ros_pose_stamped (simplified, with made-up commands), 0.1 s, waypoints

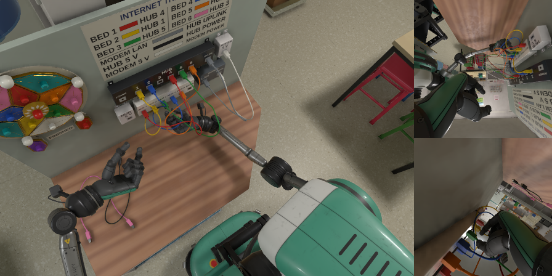R 674 38 196, 26 36 90, 19 89 -42, 3, tips 15 33 124, 16 60 126, 7 43 74, -10 40 66, -22 39 60. L 511 239 439, 50 -80 32, 29 51 81, 17, tips 15 -25 125, 16 -69 125, 6 -43 74, -10 -40 66, -21 -39 60. Base. Camera 237 261 1099, 28 -29 -92, -55 -83 9
right_pose: {position: {x: 0.6740, y: 0.0381, z: 0.1963}, orientation: {x: -0.202, y: 0.107, z: -0.120, w: 0.966}}
right_gripper: {position: 0.0035}
right_thumb: {thumb_x: 0.0148, thumb_y: 0.0333, thumb_z: 0.1241}
right_index: {index_x: 0.0156, index_y: 0.0600, index_z: 0.1256}
right_middle: {middle_x: 0.0065, middle_y: 0.0435, middle_z: 0.0740}
right_ring: {ring_x: -0.0099, ring_y: 0.0400, ring_z: 0.0658}
right_little: {little_x: -0.0216, little_y: 0.0393, little_z: 0.0596}
left_pose: {position: {x: 0.5107, y: 0.2388, z: 0.4387}, orientation: {x: 0.495, y: 0.305, z: 0.007, w: 0.814}}
left_gripper: {position: 0.0165}
left_thumb: {thumb_x: 0.0149, thumb_y: -0.0246, thumb_z: 0.1245}
left_index: {index_x: 0.0155, index_y: -0.0691, index_z: 0.1254}
left_middle: {middle_x: 0.0061, middle_y: -0.0432, middle_z: 0.0741}
left_ring: {ring_x: -0.0096, ring_y: -0.0399, ring_z: 0.0658}
left_little: {little_x: -0.0211, little_y: -0.0387, little_z: 0.0599}
base: {forward: 0.0000, left: 0.0000, turn_left: 0.000}

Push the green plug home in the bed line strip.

right_pose: {position: {x: 0.6758, y: 0.0397, z: 0.1997}, orientation: {x: -0.186, y: 0.110, z: -0.125, w: 0.968}}
right_gripper: {position: 0.0034}
right_thumb: {thumb_x: 0.0148, thumb_y: 0.0338, thumb_z: 0.1249}
right_index: {index_x: 0.0157, index_y: 0.0604, index_z: 0.1259}
right_middle: {middle_x: 0.0065, middle_y: 0.0434, middle_z: 0.0740}
right_ring: {ring_x: -0.0101, ring_y: 0.0400, ring_z: 0.0657}
right_little: {little_x: -0.0214, little_y: 0.0393, little_z: 0.0597}
left_pose: {position: {x: 0.5113, y: 0.2386, z: 0.4388}, orientation: {x: 0.495, y: 0.305, z: 0.007, w: 0.813}}
left_gripper: {position: 0.0169}
left_thumb: {thumb_x: 0.0155, thumb_y: -0.0239, thumb_z: 0.1245}
left_index: {index_x: 0.0154, index_y: -0.0692, index_z: 0.1254}
left_middle: {middle_x: 0.0057, middle_y: -0.0434, middle_z: 0.0734}
left_ring: {ring_x: -0.0097, ring_y: -0.0400, ring_z: 0.0650}
left_little: {little_x: -0.0208, little_y: -0.0386, little_z: 0.0599}
base: {forward: 0.0002, left: 0.0000, turn_left: 0.000}
